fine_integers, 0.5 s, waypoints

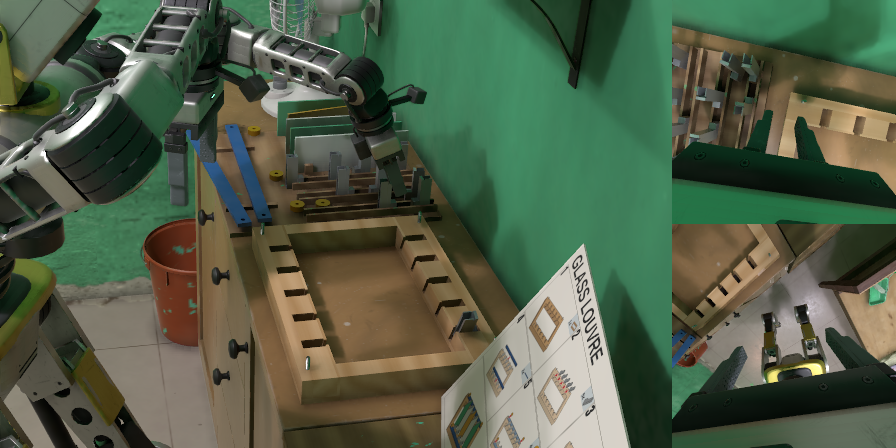R 278 -24 326, 0 0 -100, 0 -100 0, 110. L 487 438 109, 33 21 -92, 39 -92 -7, 32. Base. Camera 638 -1161 941, -13 86 -50, 98 18 5
27793,-2428,32596,-31410,1,7,11000,48705,43792,10932,-28915,-5768,-5514,3183,0,0,0

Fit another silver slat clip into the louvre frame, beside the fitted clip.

27794,-2430,32597,-31416,0,-1,11000,45812,50343,10213,-29580,-6332,-5198,3183,-18,0,1
